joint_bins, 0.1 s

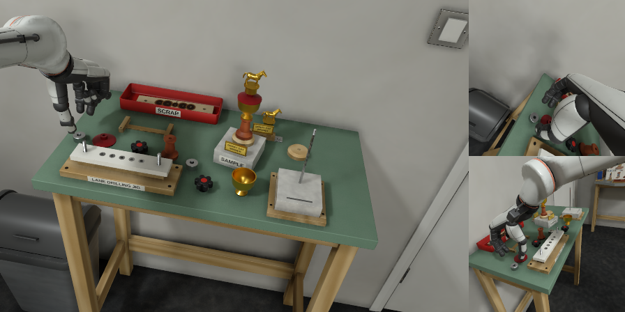R joints -11 22 85 -11 39 -9, 764 153 934, 5 0 -100, 98 18 5, 55, tips 21 28 177, 34 105 178, 9 105 178, -14 56 94, -30 55 85. Torso joints 370. Camera 79 -402 1513, 76 18 -62, 31 -94 11

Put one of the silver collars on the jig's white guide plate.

128 130 129 129 125 129 103 128 128 128 128 128 128 128 128 128 128 128 128 128 128 128 128
